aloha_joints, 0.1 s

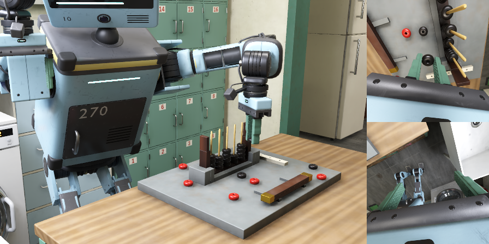R joints 31 127 31 127 138 -89 47, 314 -296 300, 0 0 -100, 0 -100 0, 110. L joints 138 49 -104 104 -78 87 -54, 511 259 129, 1 -1 -100, -96 28 -1, 25. Torso joints 375. Base. Camera 1325 -510 476, -81 53 -26, 55 84 1
[2.406, 0.863, -1.817, 1.808, -1.368, 1.513, -0.939, 0.23, 0.542, 2.225, 0.541, 2.218, 2.414, -1.551, 0.816, 1.00, 0.375, 0.000, 0.000, 0.000]

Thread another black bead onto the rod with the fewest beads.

[2.486, 0.877, -1.779, 1.867, -1.296, 1.594, -0.687, 0.20, 0.543, 2.224, 0.542, 2.218, 2.415, -1.551, 0.816, 1.00, 0.375, 0.000, 0.000, 0.000]
